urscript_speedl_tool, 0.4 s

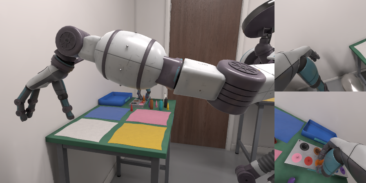R 55 366 1434, 0 100 0, -88 0 48, 26, tips 21 35 153, 30 81 154, 5 81 154. L -288 197 559, 0 100 0, 100 0 -5, 119, tips 21 13 152, 30 -130 154, 6 -130 154. Base. Camera 413, 0 21 98, 100 0 0

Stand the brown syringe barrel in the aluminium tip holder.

speedl(in_tool([0.000, 0.000, -0.075, 0.02, 0.02, 0.00]), a=5) # right
rq_move(178) # right
set_thumb([0.000, -0.005, 0.000]) # right
set_index([0.000, 0.005, 0.000]) # right
set_middle([0.000, 0.005, 0.000]) # right
speedl(in_tool([0.000, 0.000, 0.000, 0.00, 0.00, 0.00]), a=5) # left
rq_move(0) # left
set_thumb([0.000, 0.000, 0.000]) # left
set_index([0.000, 0.000, 0.000]) # left
set_middle([0.000, 0.000, 0.000]) # left
set_base([0.000, 0.000, 0.000])
